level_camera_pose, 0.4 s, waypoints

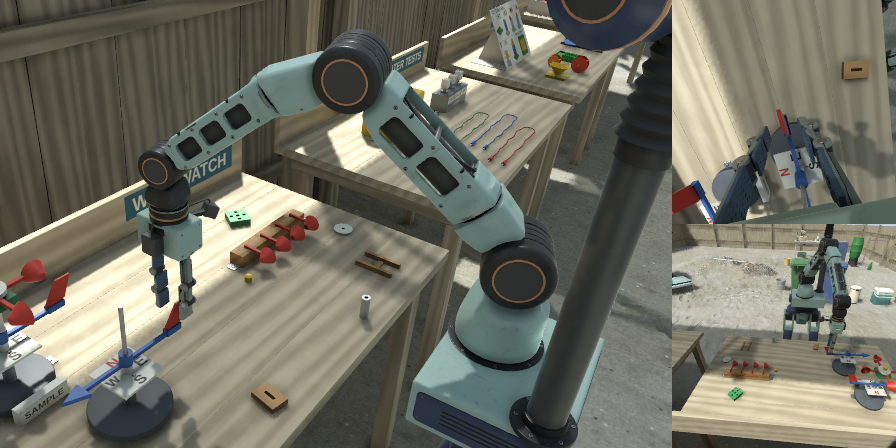R -228 745 919, 0 100 1, 85 1 -52, 44. Base. Camera 919, 5 52 85, 100 -9 0
R443686480500600501585501448044 B500500500

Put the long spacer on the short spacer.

R448676482500600502586501448044 B499500500
